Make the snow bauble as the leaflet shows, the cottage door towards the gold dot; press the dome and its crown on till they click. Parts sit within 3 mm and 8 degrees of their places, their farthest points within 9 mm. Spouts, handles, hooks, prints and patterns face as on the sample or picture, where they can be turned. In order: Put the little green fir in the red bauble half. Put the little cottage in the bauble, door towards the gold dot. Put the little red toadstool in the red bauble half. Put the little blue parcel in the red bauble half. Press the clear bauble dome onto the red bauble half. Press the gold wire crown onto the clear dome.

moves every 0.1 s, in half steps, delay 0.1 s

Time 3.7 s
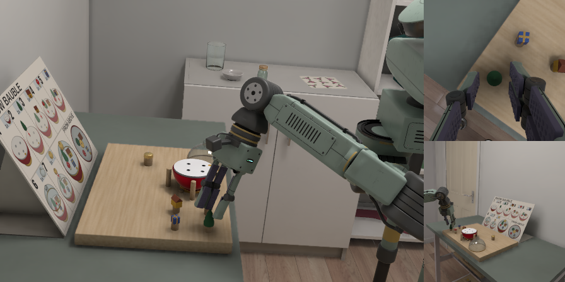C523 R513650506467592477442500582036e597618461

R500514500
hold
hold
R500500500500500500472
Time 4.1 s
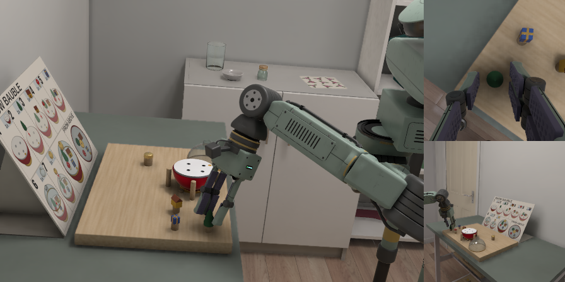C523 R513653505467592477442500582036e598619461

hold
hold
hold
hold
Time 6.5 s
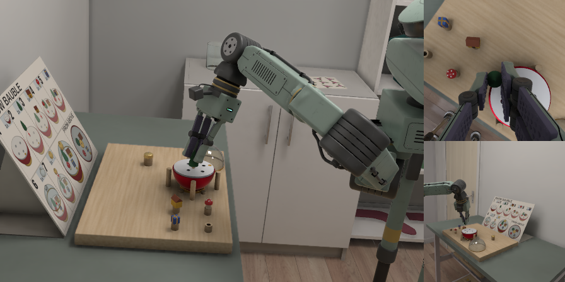C523 R503636542467592477444501583016e571598479

R490522533500502500500e458526511
R496522511e481516503
R499514504
R500506500
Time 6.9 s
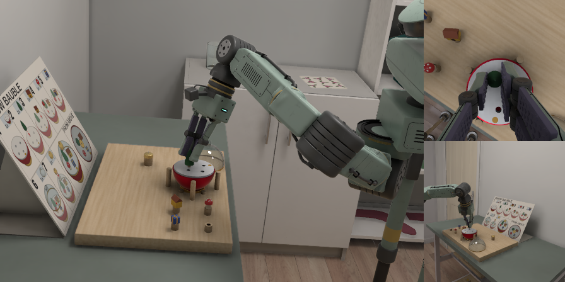C523 R501640549467592478445501583016e561601483

hold
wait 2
R500502500
R500506500
R500510498502502500500
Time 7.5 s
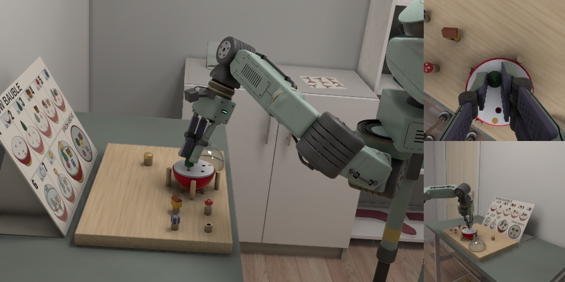C523 R501641549467592478445500583016e561602483

R500510498
R500510500
R500510502
R500512500
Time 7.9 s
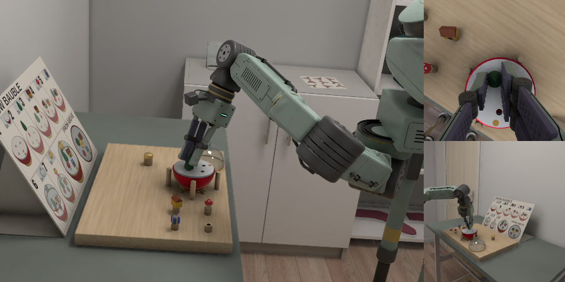C523 R501642549466592479446499584016e561603482

R500514500
R498514500
R498516500
hold
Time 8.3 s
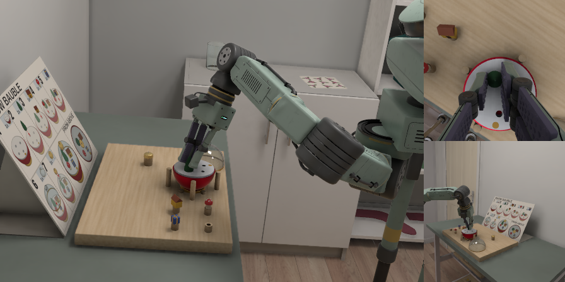C523 R501644549466592479446499584016e561604482

R498512500
R498506500
R500504500
hold
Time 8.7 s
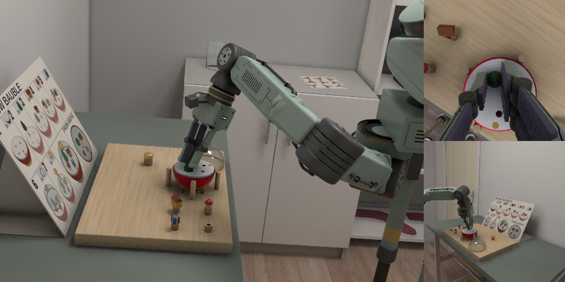C523 R501644549466592479446499584016e561604482

hold
R500500500500500500500
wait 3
R500500500500500500514
hold
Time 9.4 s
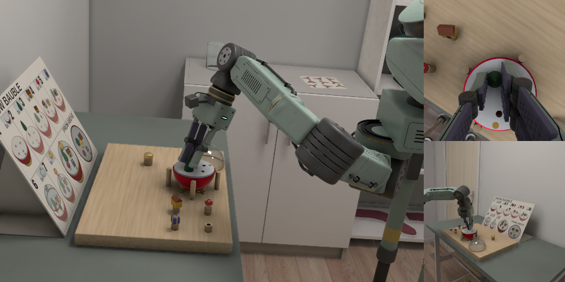C523 R501644549466592479446499584016e561604482

hold
hold
hold
hold
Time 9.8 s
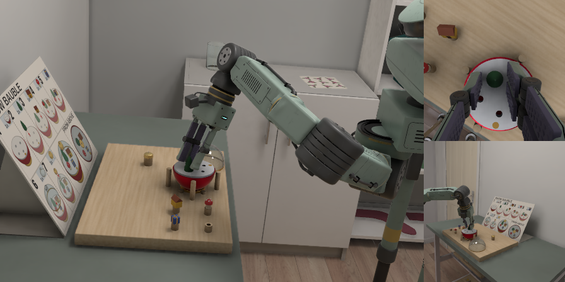C523 R501644549466592479446499584030e561604482

hold
R500490500
R498474500500500498500
R498464500502492498500
R498462498504484499500
R498468489506476499500
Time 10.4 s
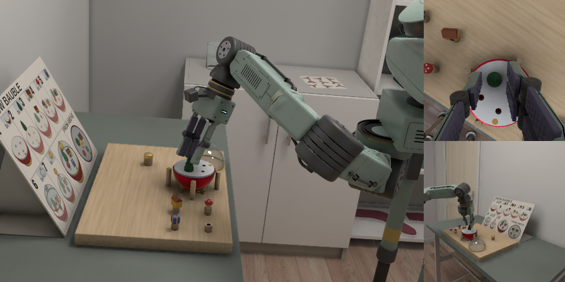C523 R501639549467592479444499583030e561603483

R495476483509468497500e507482507
R494486477511464498500e510486504
R494492473511464498503e508492499
R493496470511464498500e509496495
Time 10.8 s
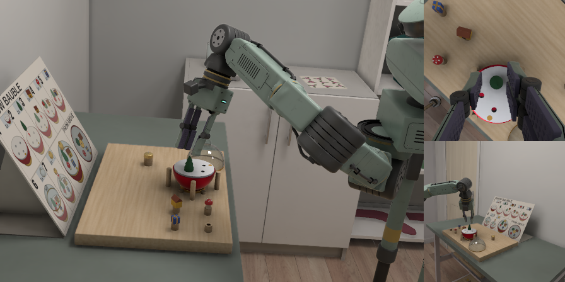C523 R500634546473594478428495569030e562599484

R493498472511464498500
R493502472511464498500
R493504470511464498500
R495506471511464498500
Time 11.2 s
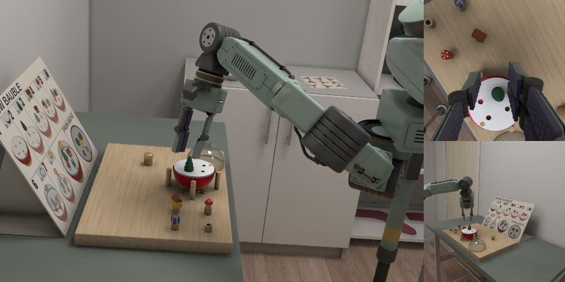C523 R498633540481596479412492547033e563599483

R494508473511464498500e509500495
R493508472511464498500e509498495
R493510472511464498500e507502493
R494512475511466498500e506506491
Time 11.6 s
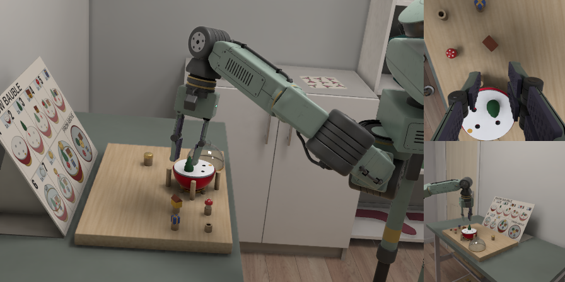C523 R497635533488598483403491521033e565600482

R494514475511466498500e506508491
R494516475511464498500e506508491
R496518477511464498500e508508491
R495520479511464498500
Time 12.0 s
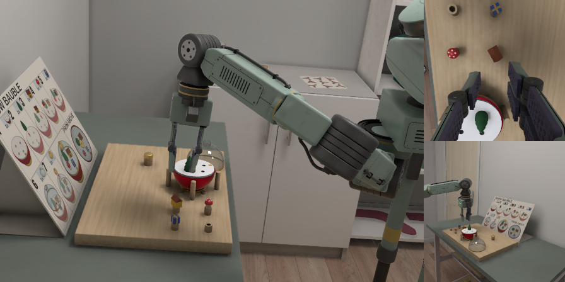C523 R496638528493599488400493495033e567601479

R495522481511464498500
R497522483511464498500
R496524485511464498500
R498526489509468497500e508508491
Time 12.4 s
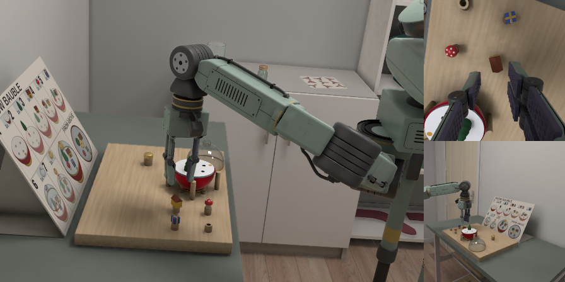C523 R495642524498600494405496468033e568604477

R499528494507474497500e507506493
R500522498504484499500
R498516500
hold
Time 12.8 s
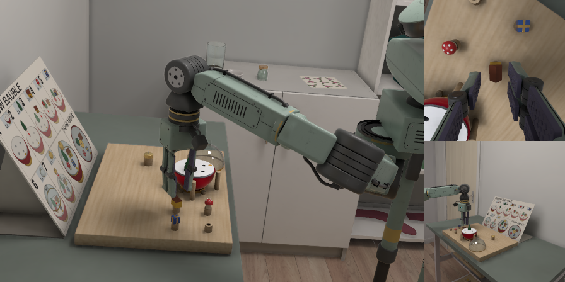C523 R495648522500600499413500451033e569606475

R500502500500500500500
hold
hold
R500514500
R500526498
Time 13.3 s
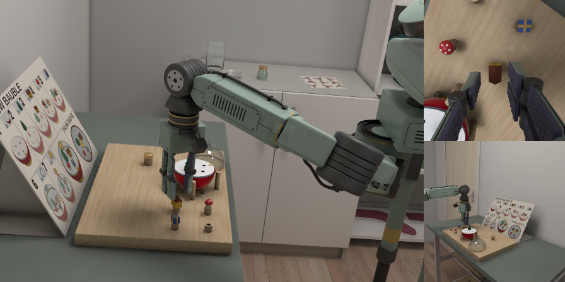C523 R494649522500600500413500450033e569607475

R498532498
R498526498
R500516500
hold
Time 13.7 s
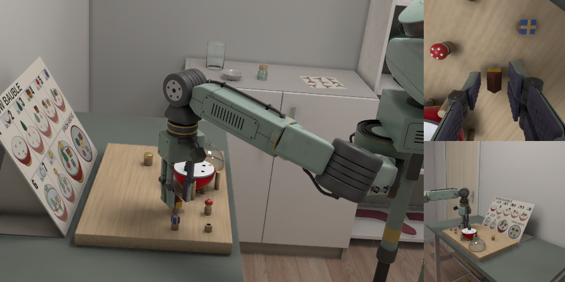C523 R494654522500600500413500450033e569610474

hold
R500500500500500500475
hold
hold
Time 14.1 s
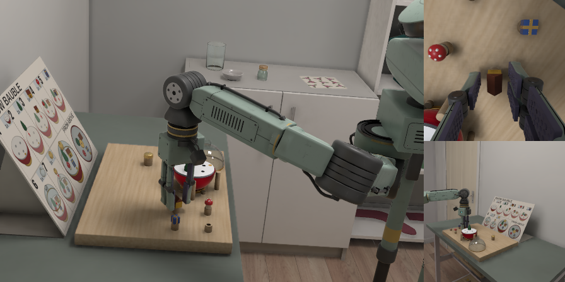C523 R494655522500600500413500450032e569610474

hold
hold
hold
hold
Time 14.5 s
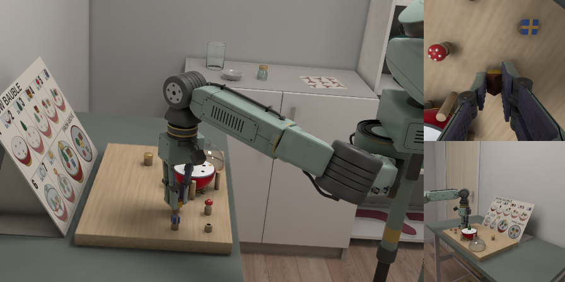C523 R494655522500600500413500450017e569610474

hold
hold
hold
hold
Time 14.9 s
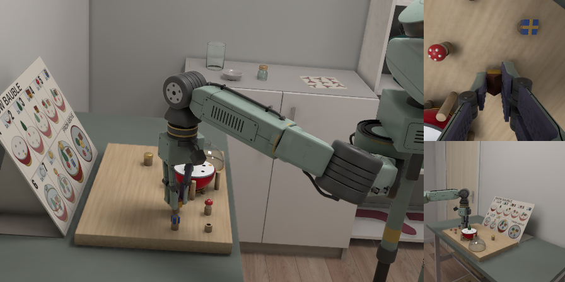C523 R494655522500600500413500450016e569610474

hold
R500488500e504490503
R500476500e503484505
R503458509502508502500e503482507
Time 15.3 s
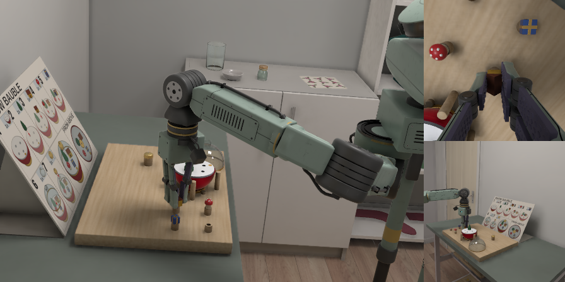C523 R494654522500600500413500450016e569609474

R504444523506516503500e498482510
R507434544505522505500e491478517
R510428563503528505500e482474525
R512432575502530502500e474472532
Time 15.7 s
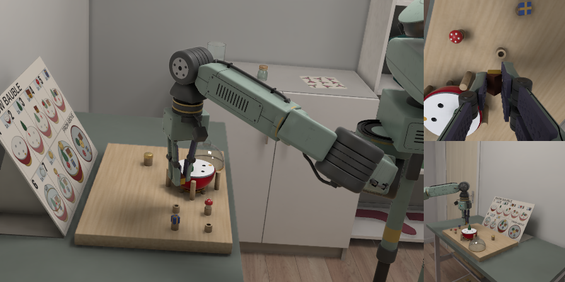C523 R496641529497600503408498461016e569605476

R513440581500530502500e467472539
R513456591498530500500e462474544
R514478594496530497500e458480546
R510518575496528497500e460500532
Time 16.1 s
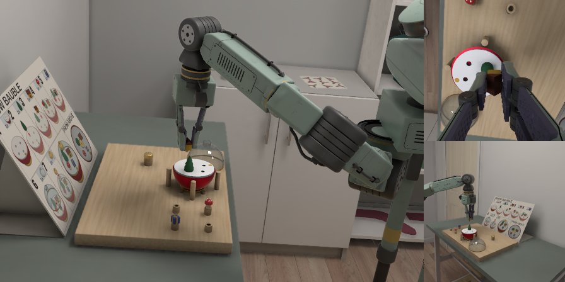C523 R498630547497600503401498483016e562599484

R505552552496526497500e467518517
R504560527498518498500e477524502
R502548511498508498500e489520496
R500528502
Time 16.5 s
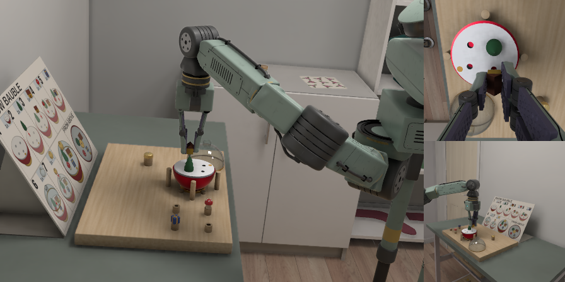C523 R500639556499600500400499499016e555601489

R500516500500502500500
R500506498
hold
hold
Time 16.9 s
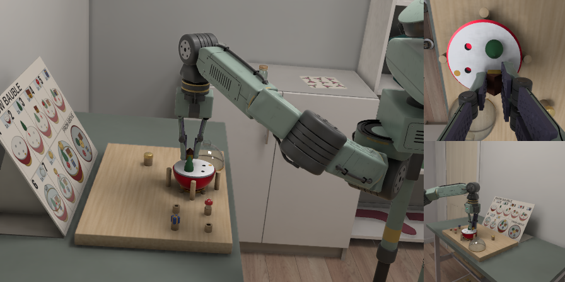C523 R500642556500600500400500500016e555603488

hold
R500502500
R498506500500498500500
R498510500
R500512500
R500510500
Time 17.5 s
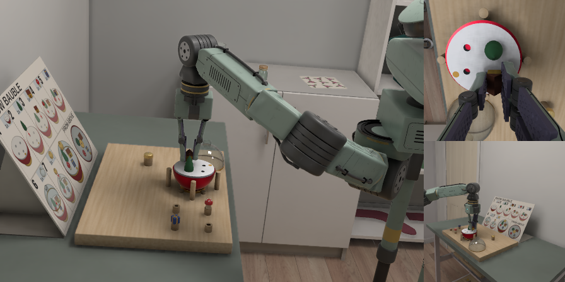C523 R499643556500600500400500499016e554604488

R500510500
R500514500
R500518500
R500518500
